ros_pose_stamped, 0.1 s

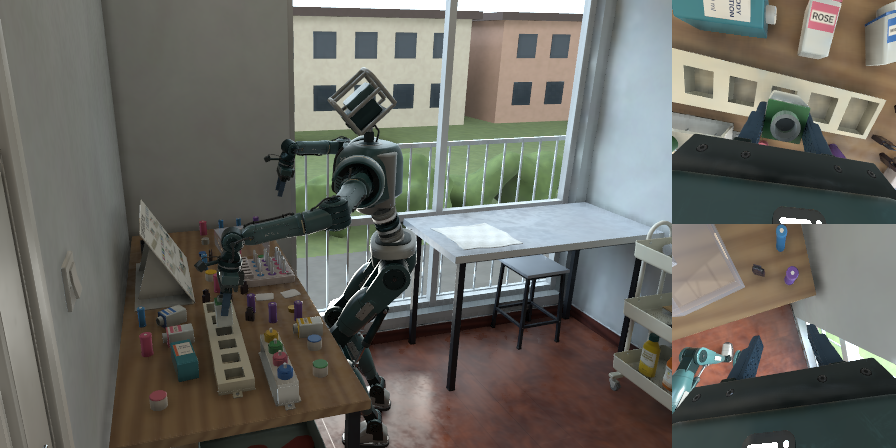R 444 -318 196, 26 -4 -96, 33 -94 12, 62. L 401 657 110, 16 7 -99, 41 -91 0, 45. Base. Camera -79 2054 853, 10 -94 -32, -99 -11 1
right_pose: {position: {x: 0.4442, y: -0.3178, z: 0.1958}, orientation: {x: 0.976, y: 0.174, z: 0.126, w: 0.041}}
right_gripper: {position: 0.0623}
left_pose: {position: {x: 0.4013, y: 0.6571, z: 0.1098}, orientation: {x: -0.975, y: -0.207, z: -0.084, w: 0.017}}
left_gripper: {position: 0.0453}
base: {forward: 0.0000, left: 0.0000, turn_left: 0.000}

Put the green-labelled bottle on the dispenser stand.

right_pose: {position: {x: 0.4442, y: -0.3178, z: 0.1956}, orientation: {x: 0.976, y: 0.174, z: 0.126, w: 0.041}}
left_pose: {position: {x: 0.4014, y: 0.6572, z: 0.1081}, orientation: {x: -0.975, y: -0.207, z: -0.081, w: 0.017}}
left_gripper: {position: 0.0298}
base: {forward: -0.0001, left: 0.0001, turn_left: 0.000}
